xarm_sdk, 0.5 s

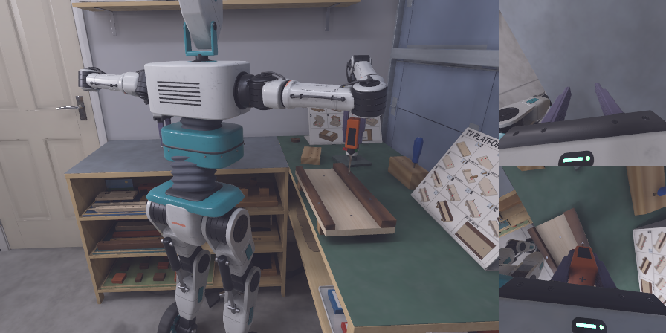R 301 -475 217, -2 0 -100, -1 -100 0, 42. L 295 419 102, 0 0 -100, 96 29 0, 60. Base. Camera -836 -658 542, 82 44 -36, 47 -88 -2
right.set_servo_cartesian([301.1, -475.1, 216.9, 179.8, 1.0, -0.4])
right.set_gripper_position(278)
left.set_servo_cartesian([295.3, 419.4, 102.1, 180.0, -0.1, 107.0])
left.set_gripper_position(398)
base.move(0.0, 0.0, 0.0)

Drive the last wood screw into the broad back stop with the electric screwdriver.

right.set_servo_cartesian([301.4, -475.5, 207.5, 180.0, 0.8, -0.9])
right.set_gripper_position(211)
left.set_servo_cartesian([295.9, 418.6, 102.4, 180.0, -0.1, 107.0])
base.move(0.2, 0.0, 0.0)
